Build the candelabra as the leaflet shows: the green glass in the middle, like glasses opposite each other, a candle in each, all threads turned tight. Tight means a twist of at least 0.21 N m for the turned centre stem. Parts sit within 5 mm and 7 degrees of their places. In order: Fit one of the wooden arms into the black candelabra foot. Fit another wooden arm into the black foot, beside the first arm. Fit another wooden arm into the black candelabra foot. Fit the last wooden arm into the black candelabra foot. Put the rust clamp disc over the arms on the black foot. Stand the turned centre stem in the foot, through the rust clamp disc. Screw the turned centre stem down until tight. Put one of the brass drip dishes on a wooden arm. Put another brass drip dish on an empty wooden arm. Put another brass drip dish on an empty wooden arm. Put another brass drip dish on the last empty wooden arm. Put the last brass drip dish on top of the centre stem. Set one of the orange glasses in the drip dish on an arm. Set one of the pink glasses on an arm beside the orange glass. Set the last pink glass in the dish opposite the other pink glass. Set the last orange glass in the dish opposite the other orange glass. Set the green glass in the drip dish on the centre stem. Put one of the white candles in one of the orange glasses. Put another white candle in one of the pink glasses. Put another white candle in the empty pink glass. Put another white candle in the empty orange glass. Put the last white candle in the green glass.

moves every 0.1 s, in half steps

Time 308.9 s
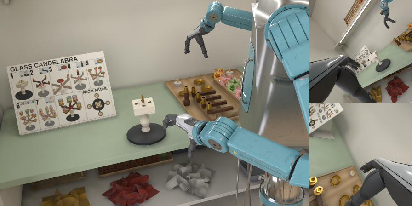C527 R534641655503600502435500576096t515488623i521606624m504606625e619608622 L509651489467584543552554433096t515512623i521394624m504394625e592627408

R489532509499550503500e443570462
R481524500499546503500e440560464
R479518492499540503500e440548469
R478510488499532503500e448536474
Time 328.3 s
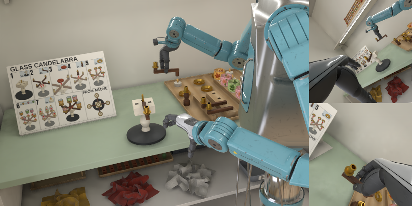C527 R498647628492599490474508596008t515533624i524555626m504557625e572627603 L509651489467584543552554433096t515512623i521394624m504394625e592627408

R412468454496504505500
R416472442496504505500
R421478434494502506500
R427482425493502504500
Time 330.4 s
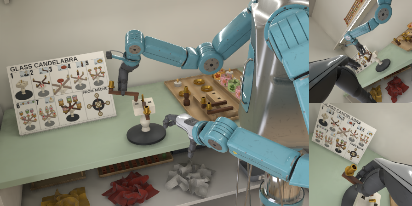C527 R458645569482596477480519596008t515533624i523555626m504558625e540617571 L509651489467584543552554433096t515512623i521394624m504394625e592627408

R501508497505514497500
R500516493508524495500e486486485
R499516494505518497500t504525490e489488497
R500512500e497496507
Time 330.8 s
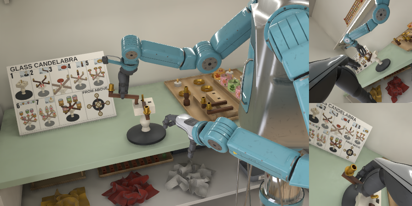C527 R457647568482597482491516598008t515533624i523555626m504558625e537615569 L509651489467584543552554433096t515512623i521394624m504394625e592628408

R501506506e501500509
R504504507
R504502507503500501500
R503502505504500500500
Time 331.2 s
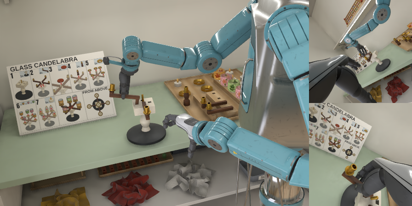C527 R458648569481597484492515599008t516533624i524556626m504558625e538616570 L509651489467584543552554433096t515512623i521394624m504394625e592628408

R500502500510500496500
R497506495514500492500e483480492
R494510490519500488500e476470492
R495512489520502487500e472468489
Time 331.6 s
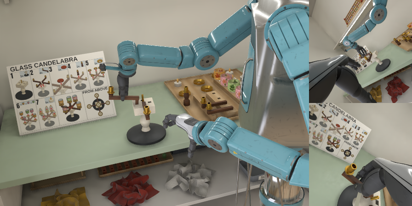C527 R457650568488599495492504600008t516533624i524556626m504557625e535612569 L509651489467584543552554433096t515512623i521394624m504394625e592627408

R495514489519502488500e473468484
R495512489515500490500e478468481
R499506494510500494500e487480487
R499502498503500498500t504525490i496482492
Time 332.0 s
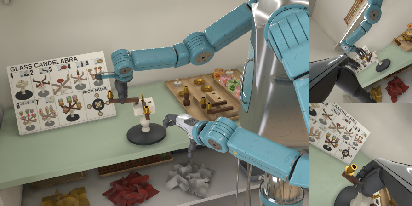C527 R457652567494600505493495600008t516533624i524556626m504558625e530606566 L509651489467584543552554433096t515512623i521394624m504394625e592627408

hold
hold
hold
hold
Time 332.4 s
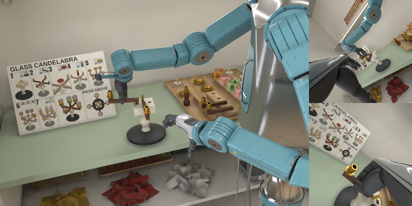C527 R457652567494600505493495600008t515533624i519556626m504558625e530606566 L509651489467584543552554433096t515512623i521394624m504394625e592628408

R502504496499496498500
R504508495497492499500
R502510496497494499500e503504512
R503512498e499496510
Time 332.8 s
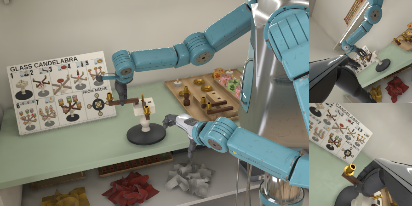C527 R457653566494600504489496599008t515533624i519556626m504558625e530607567 L509651489467584543552554433096t515512623i521394624m504394625e592628408

R502512499500500496500e496492500
R502512499501500494500e492490495
R502508499500500496500
hold
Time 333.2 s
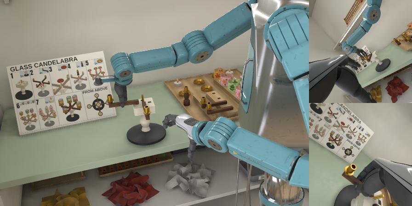C527 R457655566497600504488496599008t515533624i518556626m504557625e529604567 L509651489467584543552554433096t515512623i521394624m504394625e592628408

hold
R504502500499500506500
R506502501497500511500
R507502503496502509500
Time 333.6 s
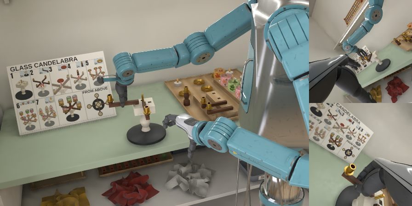C527 R457655567492600503488496599008t516533624i518556626m504557625e531607569 L509651489467584543552554433096t515512623i521394624m504394625e592628408

R506504501
R504508500499500498500
R502508499500500496500
R502506499t502525490m500492497
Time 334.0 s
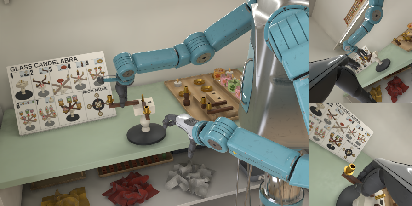C527 R457655567493600503489496599008t516533624i518556626m504557625e531607569 L509651489467584543552554433096t515512623i521394624m504394625e592628408

hold
hold
R500500500500500500500
hold
hold
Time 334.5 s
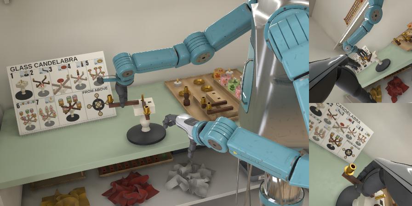C527 R456655567493600503488496599008t515533624i518556626m503557625e531607568 L509651489467584543552554433096t515512623i521394624m504394625e592628408

hold
R500500500
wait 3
Rt502518494i502486494m501495497
Rt500505499i501496499m500498500
Rt500499500i499501500m500501500
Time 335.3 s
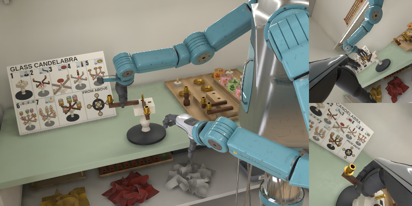C527 R456655567493600503488496599009t515532624i520556626m504558625e531607568 L509651489467584543552554433096t515512623i521394624m504394625e592628408

Rt500499500i499502500m500501500
Rt500499500i499502500m500502500
Rt500499500i499502500m500503500
Rt500495500i499508500m500507500
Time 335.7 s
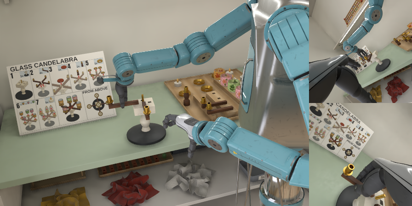C527 R456655567493600503489496599014t515530624i518559626m503560625e531607568 L509651489467584543552554433096t515512623i521394624m504394625e592628408

Rt500493500i501509500m500508500
Rt500495500i502507500
Rt500499500i502503500
Rm501501500
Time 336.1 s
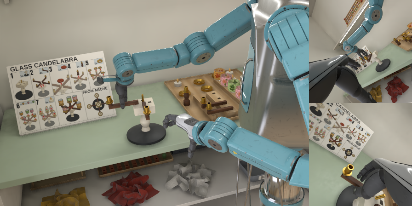C527 R456655567493600503489496599027t515525624i520568626m504568625e531607568 L509651489467584543552554433096t515512623i521394624m504394625e592628408

Ri501500500m501500500
R500496500
R503482501
R509470506499500498500
R525464532
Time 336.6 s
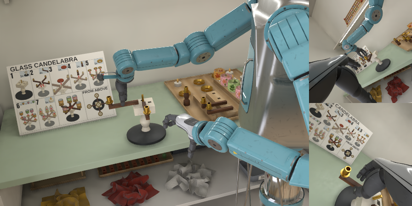C527 R457652567493600503488497599027t515525624i521568626m504568625e531607570 L509651489467584543552554433096t515512623i521394624m504394625e592628408

R541466557501498497500t500501500
R555474572501496497500
R560484569499494498500e557550557
R558494558499494498500e564568505
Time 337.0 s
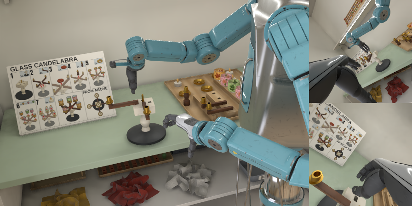C527 R468646581494600502485497599026t515526624i521568626m504568625e540614584 L509651489467584543552554433096t515512623i521394624m504394625e592628408

R555500550e560562483
R554502549501498497500e555548489
R563504552501496497500e560544502
R577510555501496497500e570542513
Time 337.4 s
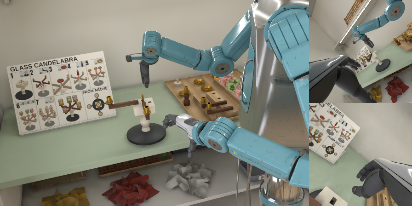C527 R481646592495600501482498598026t515526624i521568626m504568625e553626583 L509651489467584543552554433096t515512623i521394624m504394625e592628408

R586512555501496497500e579540517
R587514549501496497500e581536508
R587520545500496496500e585534501
R589524541500496496500e590530489
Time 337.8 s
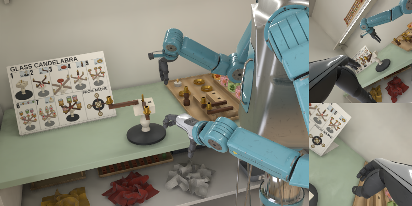C527 R500649603497600501479499598026t515526624i521568626m504568625e571635585 L509651489467584543552554433096t515512623i521394624m504394625e592628408

R593526536501496497500e597524493
R595528530501496497500
R593532524501494497500
R593536520501494497500
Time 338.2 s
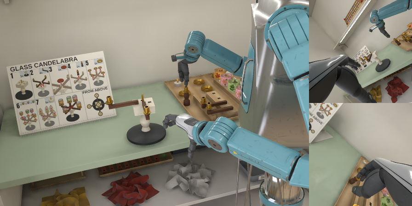C527 R518654609498600501476499597026t515526624i521568626m504568625e594638585 L509651489467584543552554433096t515512623i521394624m504394625e592628408

R594540514499496498500
R592544508498496497500
R586548502e608474491
R575550500501496497500
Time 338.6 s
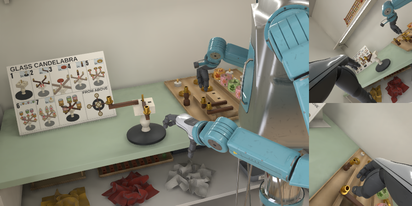C527 R540665612500600500472500596026t515526624i521568626m504568625e618634583 L509651489467584543551554433096t515512623i521394624m504394625e592628408

R554544499
R531534497
R512520497
hold
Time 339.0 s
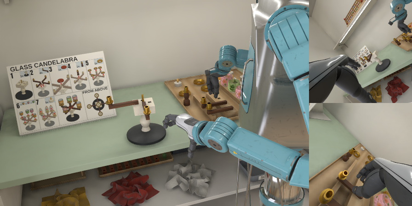C527 R548672611500600500471500596026t515526624i521568626m504568625e628631581 L509651489467584543552554433096t515512623i521394624m504394625e592628408

hold
hold
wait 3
R500512500
R498526501
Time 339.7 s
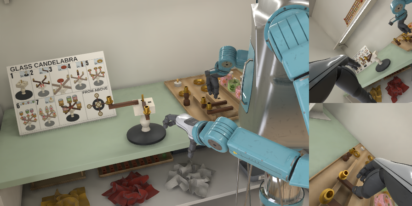C527 R548673611501600500471500596026t515526624i521568626m504568625e628631581 L509651489467584543552554433096t515512623i521394624m504394625e592628408

R498540501498498501500
R498546501
R500540500
R500528500t500503500i500495500m500497500
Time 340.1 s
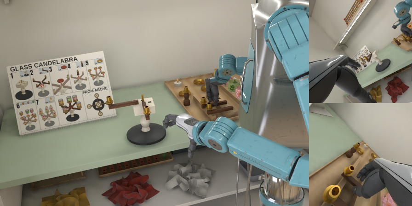C527 R548682612500600499470501595026t515526624i521568626m504568625e629631579 L509651489467584543552554433096t515512623i521394624m504394625e592628408

R500516500t500505500i500493500m500495500
Ri500493499m500495500
R500502500t500504500i500493499m500494500
Rt500504500i500494500m500494500
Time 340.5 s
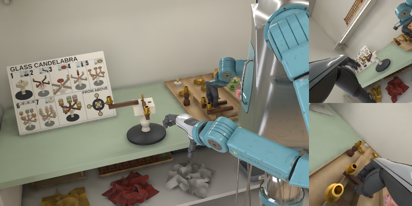C527 R548684612500600499470501595016t515531624i521560625m504563626e628631579 L509651489467584543552554433096t515512623i521394624m504394625e592628408

Rt500504500i500495500m500494500
Rt500499500i500501500m500494500
Rt501506499i500495499m500498499
Rt502516495i500489496m500496497
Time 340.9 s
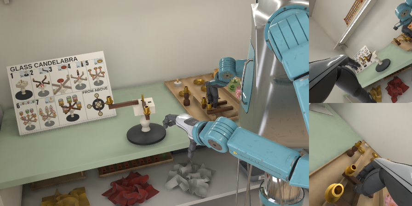C527 R548684612500600499470501595011t515531625i521557626m504557626e628631579 L509651489467584543552554433096t515512623i521394624m504394625e592628408

Rt503526490i499484493m500493495
Rt503527489i499483492m500492496
R500496500t503527489i498482492m500491496
R500482500
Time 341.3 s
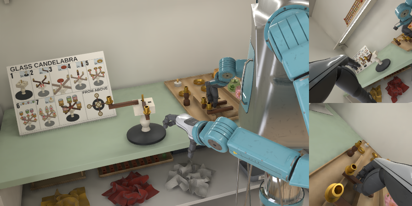C527 R548684612500600499470501595008t515534624i521556625m504558625e628631579 L509651489467584543552554433096t515512623i521394624m504394625e592628408

R498468501m501491496e500496512
R493456504e495498518
R481450507
R454446517500498500500
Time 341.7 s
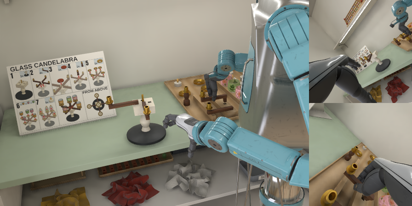C527 R546675612500600500470500595008t514534624i517557625m504557625e627631582 L509651489467584543552554433096t515512623i521394624m504394625e592628408

R432446524500492500500
R441458518503480501500
R461474510504468502500
R473482505502462503500
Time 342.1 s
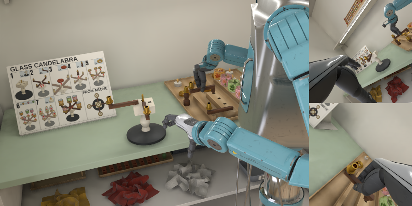C527 R534666616499600501457499590008t514534624i517557625m504557625e617633589 L509651489467584543552554433096t515512623i521394624m504394625e592628408

R473482505502462503500e506478548
R472482504502462503500
R471482502503462501500t502526490i503480492m500493497
R472482501503464501500
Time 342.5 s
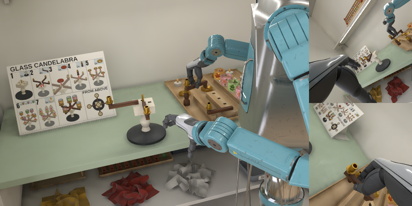C527 R528662617498600502433497574008t514534624i517557625m504557625e618628599 L509651489467584543552554433096t515512623i521394624m504394625e592628408

R472482501502464503500
R471484499502462503500
R471484499504462502500
R471482499504464502500
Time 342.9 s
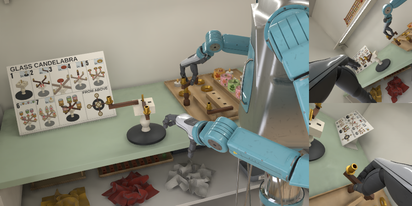C527 R522659617495600504415494553008t514533624i518556626m504557625e617623608 L509651489467584543552554433096t515512623i521394624m504394625e592628408

R472482496504464502500
R472484494504462502500
R472484494504462500500
R471484492504464500500
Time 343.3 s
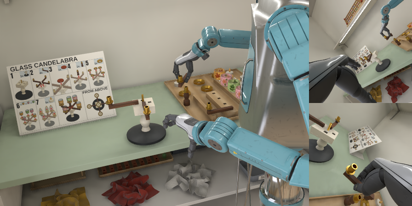C527 R516655616493600505404492527008t514533624i518556626m504557625e614616617 L509651489467584543552554433096t515512623i521394624m504394625e592628408

R472484489504464500500
R474484488506462501500
R474484485506462501500
R476484484504464500500
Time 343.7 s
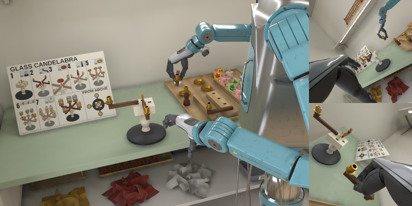C527 R509652613491599508400491498008t514533624i518556626m504557625e609609625 L509651489467584543552554433096t515512623i521394624m504394625e592628408

R475486483504464500500
R476488480504462500500
R477488479504462500500
R481488477504464500500
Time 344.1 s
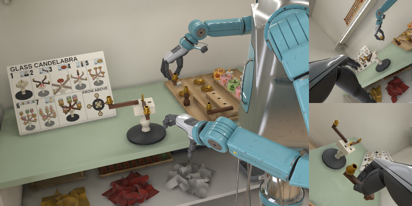C527 R505649610490599509404492474008t514533624i518556626m504557625e602603630 L509651489467584543552554433096t515512623i521394624m504394625e592628408

R481488474506464501500
R483490473504462500500
R483490473506462499500
R485492472507464500500
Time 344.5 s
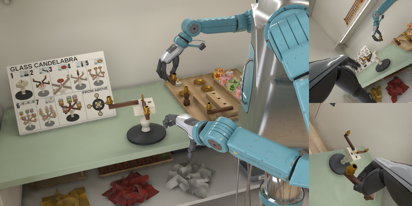C527 R501647604488599509415494448008t514533624i518556626m504557625e594601632 L509651489467584543552554433096t515512623i521394624m504394625e592628408

R487494468506464499500
R489494467506464499500
R490494469506462499500t502526489i502480491m501494497
R491496468508462497500
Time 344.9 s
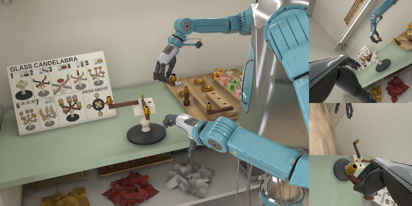C527 R498645597485598511435499424008t514533624i518556626m504557625e587603630 L509651489467584543552554433096t515512623i521394624m504394625e592628408

R493498467508464497500
R493498467508464497500
R496500467508464497500
R498500466508464497500
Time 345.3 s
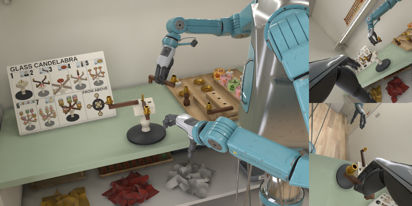C527 R496645590484598512455504411008t513534624i517556626m504557625e578605628 L509651489467584543552554433096t515512623i521394624m504394625e592628408

R498502466508464497500
R498502466508464497500
R500504467508464497500
R500504467508464497500
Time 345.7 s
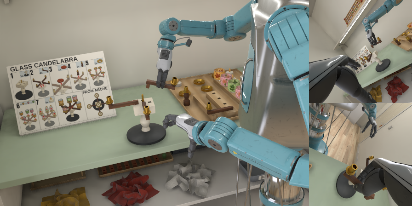C527 R496646582482597514485511402008t513534624i517556626m504557625e570606624 L509651489467584543552554433096t515512623i521394624m504394625e592628408

R503506467510464496500
R503508467510466496500
R503510470508468497500
R503516475506478499500
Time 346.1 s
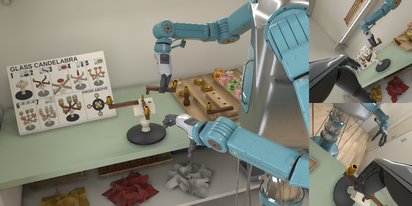C527 R496647575480597515511518402008t513534624i517556626m504557625e563607620 L509651489467584543552554433096t515512623i521394624m504394625e592628408

R502518477504488500500
R503512486
hold
hold
